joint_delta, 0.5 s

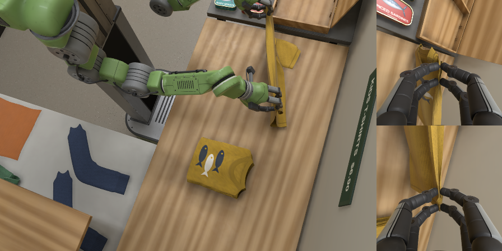R joints -6 -15 66 63 35 -90 14, 633 -100 1007, 60 21 -77, 73 27 63, 1, tips 19 -8 144, 18 9 145, -18 8 144, -18 -7 144. L joints -2 -3 6 132 125 120 -25, 508 243 1009, 59 22 -78, 73 27 63, 0, tips 18 9 144, 18 -6 143, -18 -7 144, -18 8 144. Torso joints 765. Base. Camera 657 -511 2052, -25 23 -94, 93 33 -17

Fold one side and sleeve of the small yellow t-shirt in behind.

R510433503537502499490499t499524485i500463474m500466477r500534476 L476444478526511467546500t500476486i500533478m500534476r500464475 B500500500
